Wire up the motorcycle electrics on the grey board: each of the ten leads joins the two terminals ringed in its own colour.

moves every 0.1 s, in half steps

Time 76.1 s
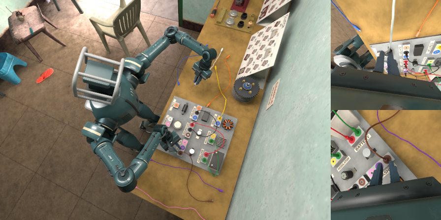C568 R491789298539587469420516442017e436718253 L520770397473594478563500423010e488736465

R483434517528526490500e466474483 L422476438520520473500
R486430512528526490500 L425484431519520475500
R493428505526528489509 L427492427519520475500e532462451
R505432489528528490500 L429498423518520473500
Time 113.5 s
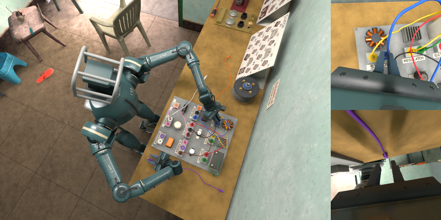C568 R447800286424557531462500408027e424747239 L555794341542582461430501428010e506730430

R500500500
hold
hold
R499514496 L500508503499498498500
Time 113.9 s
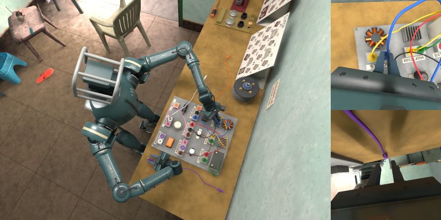C568 R447800286424558531462500408027e424747239 L555793341542582461430501428010e506730430

R498526494500502500500 L498516504498498497500
R498528497 L498518501498500497500
R499522498500502500472 L498516501
R500512500 L498522501
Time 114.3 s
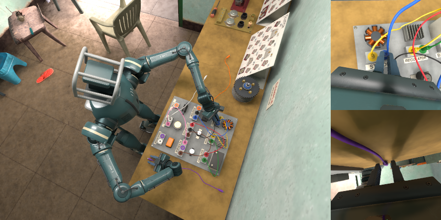C568 R447805286425557532461500408027e424749239 L554797341543581460431502428010e506732431

L500530500501500502500
L498544501505500504500
L498554501507500507500
R500504497 L497548502
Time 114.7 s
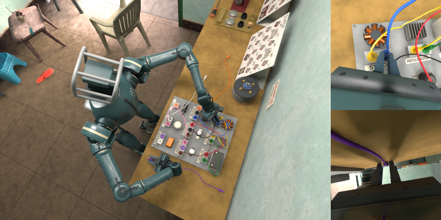C568 R447805286425558533460500408018e424749239 L555799341544580460431502428010e506733430

hold
hold
hold
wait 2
R508496497497498492500 L498530501503500505510e501498492
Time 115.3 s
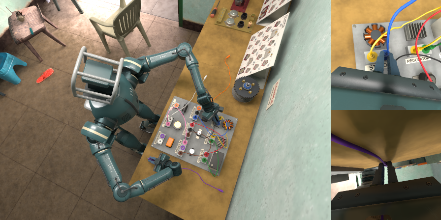C568 R447805286425558532461500408010e424750239 L555799341545580459431502428010e506734430

R512484496495498482500 L500512500501500502507e500496497
R518464497490498472500 L502500496e500498500
R522450497489498466500 L501498494500500500500e500498497
R528444498489496466500 L500494497
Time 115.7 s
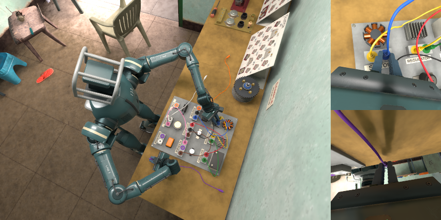C568 R450799285437573527462501407010e420743237 L555800341544580459431502428017e506733430

R533438499489498466500 L498492501
R537438504489498466500 L495484506502498503500
R542442507489496464500 L486472512506496508500
R547448511489496464500 L478454521508494511500
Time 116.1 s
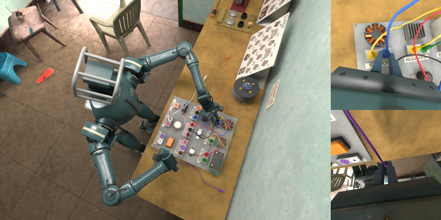C568 R458786286458589519465503406010e418734236 L553796342543582462432501427017e505731431

R549452517489498466500 L471440528510490515500
R553458524489498466500 L469424532511490516500
R557464526487496465500e519464516 L471412532510490518500e483452514
R561470531489496464500 L475408534510490518500e482452513
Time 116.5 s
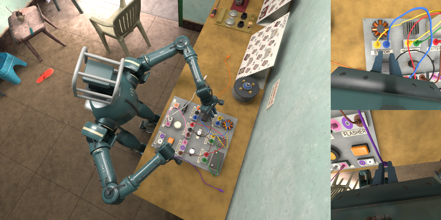C568 R470776290482598509468503405010e421727239 L547780348535589471438499422017e503722435

R562478532490498465500 L482412540510492515510e482460513
R564486536490498465500 L483430559510492515500e480472527
R567494536489496464500 L483450580511490516500
R563510534487496465500 L481474594510490518500
